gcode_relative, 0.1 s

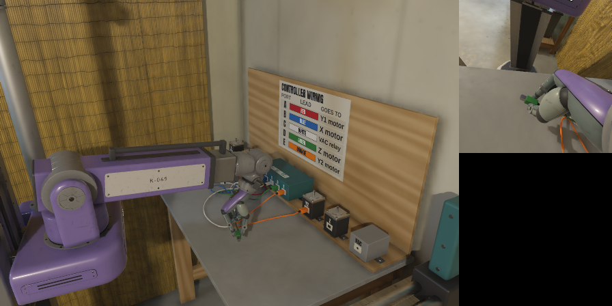R 482 42 72, 10 -34 -94, -92 33 -22, 0, tips 15 38 122, 16 61 122, 7 32 70, -8 28 65, -17 31 57. Base. Camera 195 -793 716, 28 88 -39, 95 -32 -4

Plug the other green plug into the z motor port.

G91 G1 X7.8 Y-8.6 Z3.3 A-0.4 B-2.7 C-6.5 S0.0
